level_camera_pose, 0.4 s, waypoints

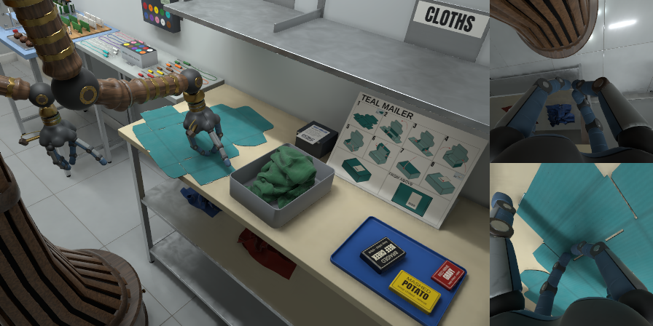R -96 852 1166, 22 97 -4, -55 16 82, 195, tips 0 -132 168, 12 1 177, -1 139 161, -15 0 179. L -616 909 1137, 9 100 -1, -98 9 15, 135, tips 0 15 179, 15 0 179, 0 -140 161, -15 0 179. Base. Camera 1733, 2 61 79, 100 -4 0
R476713541522597496445516582195t500500500i500500500m500500500r500500500 L346727534509600499402509515135t500500500i500500500m500500500r500500500 B500500500

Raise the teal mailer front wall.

R462716534517598487433521571195t500501500i514503506m509496502 L346731534509600499402509515135i500500499r500500499
